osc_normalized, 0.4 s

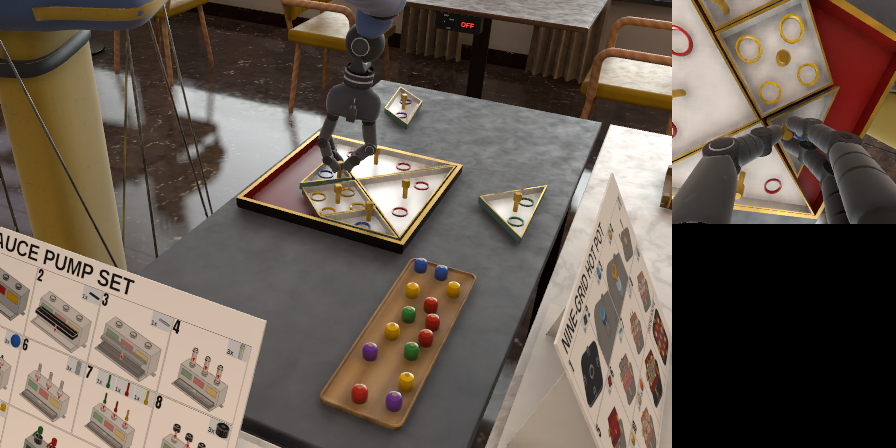R 555 -174 62, -13 2 -99, -98 11 14, 1, tips 0 -13 176, 15 12 179, -15 10 178. Base. Camera 590 -1496 737, -3 85 -53, 100 5 2

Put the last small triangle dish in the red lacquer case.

[0.026, -0.009, -0.037, 0.000, 0.000, 0.000, 1.00, 0.000, 0.000, 0.000, 0.000, 0.000, 0.000, 0.000, 0.000, 0.000, 0.000, 0.000, 0.000]
